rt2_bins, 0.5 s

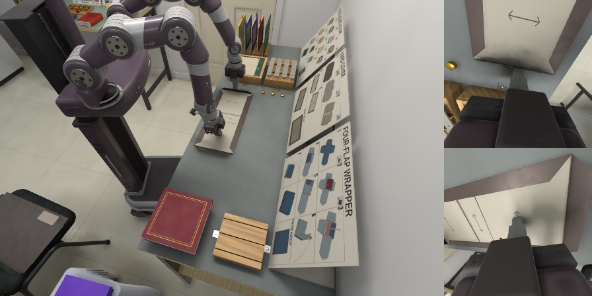R 439 -114 836, 17 22 -96, -26 -93 -26, 0. L 520 205 849, 3 -1 -100, -97 26 -3, 0. Base. Camera 495 -797 1604, -4 61 -79, 100 2 -3

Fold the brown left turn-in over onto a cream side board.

0 128 128 128 128 128 128 255 124 115 115 128 128 128 255 128 128 128
